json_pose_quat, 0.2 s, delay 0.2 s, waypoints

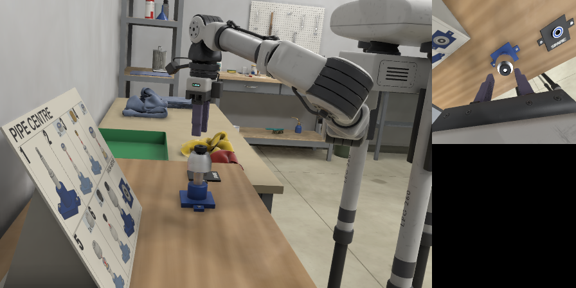R 601 13 180, -1 0 -100, -37 -93 0, 44. Base. Camera 728 1038 386, -16 -96 -23, -99 14 8
{"arm": {"position": [0.601, 0.013, 0.180], "rotation": [0.000, 0.982, -0.189, -0.003], "gripper": 0.044}, "base": [0.000, 0.000, 0.000]}

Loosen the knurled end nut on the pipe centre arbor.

{"arm": {"position": [0.599, 0.014, 0.149], "rotation": [0.001, 0.980, -0.197, -0.003]}, "base": [-0.001, 0.000, 0.000]}
